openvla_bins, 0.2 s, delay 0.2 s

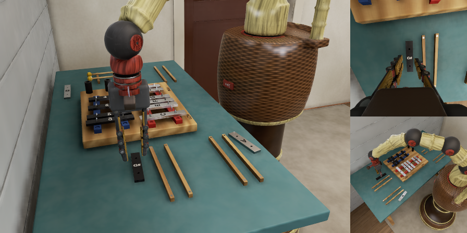R -105 83 779, 2 89 46, 98 -11 18, 36. Base. Camera 488, -1 -89 -46

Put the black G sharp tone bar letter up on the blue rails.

129 138 133 128 128 128 70 128 128 128
